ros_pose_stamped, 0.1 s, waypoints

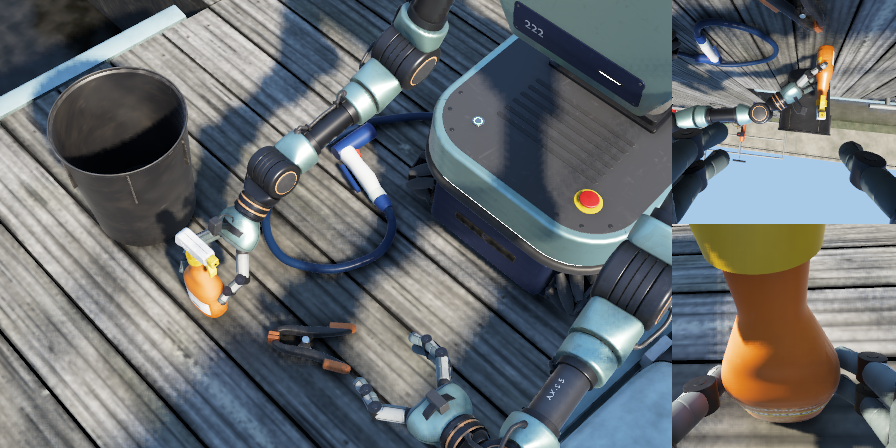R 644 -300 72, 78 3 -63, 3 -100 -1, 75, tips 0 -48 145, 12 44 147, -12 44 147. L 600 94 283, -17 -91 -38, 99 -16 -6, 83, tips 0 51 146, 12 -50 147, -12 -50 147. Camera 980 348 1388, -38 -37 -85, -71 71 1
right_pose: {position: {x: 0.6444, y: -0.3004, z: 0.0720}, orientation: {x: -0.902, y: -0.014, z: -0.431, w: 0.010}}
right_gripper: {position: 0.0746}
right_thumb: {thumb_x: 0.0000, thumb_y: -0.0482, thumb_z: 0.1449}
right_index: {index_x: 0.0115, index_y: 0.0435, index_z: 0.1469}
right_middle: {middle_x: -0.0115, middle_y: 0.0435, middle_z: 0.1466}
left_pose: {position: {x: 0.5998, y: 0.0936, z: 0.2826}, orientation: {x: 0.620, y: 0.551, z: -0.441, w: 0.343}}
left_gripper: {position: 0.0834}
left_thumb: {thumb_x: 0.0000, thumb_y: 0.0508, thumb_z: 0.1458}
left_index: {index_x: 0.0115, index_y: -0.0498, index_z: 0.1466}
left_middle: {middle_x: -0.0115, middle_y: -0.0497, middle_z: 0.1469}

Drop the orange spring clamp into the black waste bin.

right_pose: {position: {x: 0.6435, y: -0.3004, z: 0.0728}, orientation: {x: -0.902, y: -0.013, z: -0.431, w: 0.011}}
right_gripper: {position: 0.0799}
right_thumb: {thumb_x: 0.0000, thumb_y: -0.0512, thumb_z: 0.1452}
right_index: {index_x: 0.0115, index_y: 0.0474, index_z: 0.1471}
right_middle: {middle_x: -0.0115, middle_y: 0.0473, middle_z: 0.1467}
left_pose: {position: {x: 0.5997, y: 0.0941, z: 0.2828}, orientation: {x: 0.620, y: 0.551, z: -0.441, w: 0.343}}
left_gripper: {position: 0.0839}
left_thumb: {thumb_x: 0.0000, thumb_y: 0.0511, thumb_z: 0.1458}
left_index: {index_x: 0.0115, index_y: -0.0495, index_z: 0.1468}
left_middle: {middle_x: -0.0115, middle_y: -0.0505, middle_z: 0.1468}
